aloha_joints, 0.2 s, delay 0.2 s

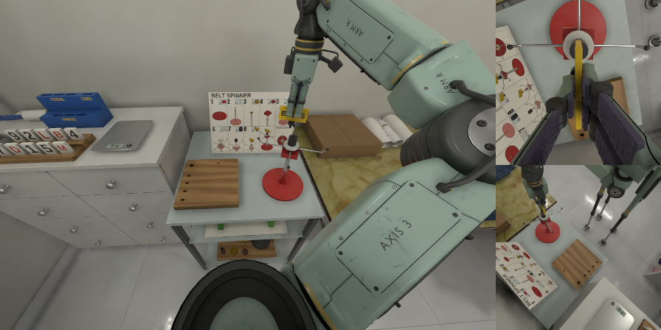R joints 67 119 -73 81 -61 109 131, 693 -166 350, 0 1 -100, -95 30 1, 5. Torso joints 575. Base. Head -3 45. Camera 237 -4 586, 70 -4 -71, -5 -100 0
[1.178, 2.085, -1.267, 1.416, -1.065, 1.910, 2.289, 0.04, 0.575, 0.000, 0.000, 0.000, -0.050, 0.792]

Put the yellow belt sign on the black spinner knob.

[1.226, 2.053, -1.277, 1.472, -1.084, 1.881, 2.276, 0.00, 0.575, 0.000, 0.000, 0.000, -0.049, 0.792]
